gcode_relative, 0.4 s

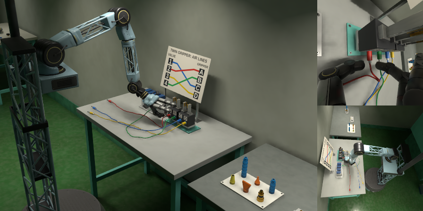R 742 -126 69, 50 -58 -65, -1 -75 66, 26, tips 0 -26 158, 30 122 160, 0 24 160, -30 122 159. Base. Camera -448 -1943 1116, 48 77 -41, 85 -53 0

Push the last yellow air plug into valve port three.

G91 G1 X-36.0 Y33.2 Z19.1 A2.5 B0.3 C8.5 S32.0
M100 (index) 0.0 -0.1 -1.5
